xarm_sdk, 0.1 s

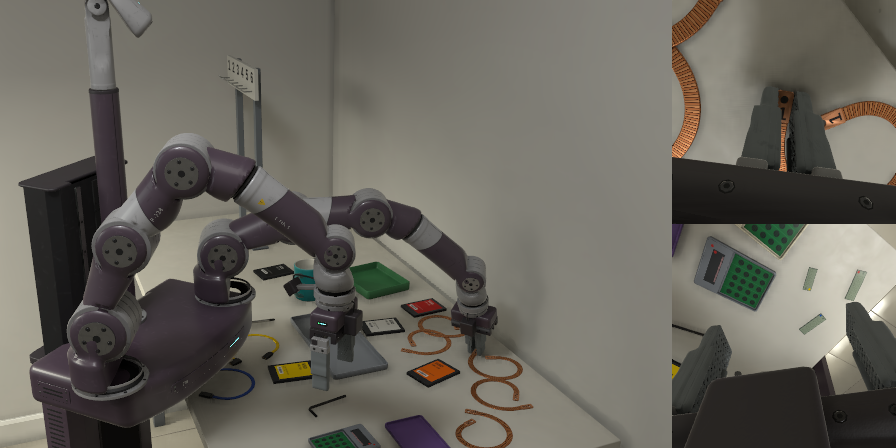R 413 -26 221, 0 0 -100, 0 -100 0, 94. L 540 520 16, 5 30 -95, 99 -13 1, 12. Base. Camera 890 -1113 923, -38 86 -34, 91 41 1
right.set_servo_cartesian([412.7, -26.4, 221.4, 179.9, 0.1, 0.0])
right.set_gripper_position(850)
left.set_servo_cartesian([540.2, 520.0, 16.0, 179.6, -17.7, 82.4])
left.set_gripper_position(106)
base.move(0.0, 0.0, 0.0)

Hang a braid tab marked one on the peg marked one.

right.set_servo_cartesian([412.7, -26.4, 221.3, 179.9, 0.1, 0.0])
left.set_servo_cartesian([539.9, 519.5, 19.2, 179.6, -17.7, 82.4])
left.set_gripper_position(0)
